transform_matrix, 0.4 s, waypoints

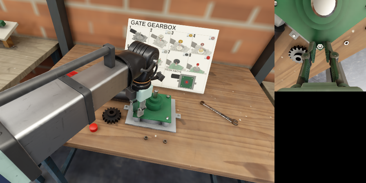R 695 51 66, 0 0 -100, -17 -99 0, 21. Base. Camera 384 -172 512, 59 44 -68, 64 -76 6
matrix: 0.985 -0.171 0.004 0.695 -0.171 -0.985 0.001 0.051 0.004 -0.001 -1.000 0.066; gripper: 0.021
base: 0.000 0.000 0.000

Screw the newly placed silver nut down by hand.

matrix: 0.578 0.816 0.001 0.695 0.816 -0.578 0.005 0.051 0.004 -0.002 -1.000 0.066
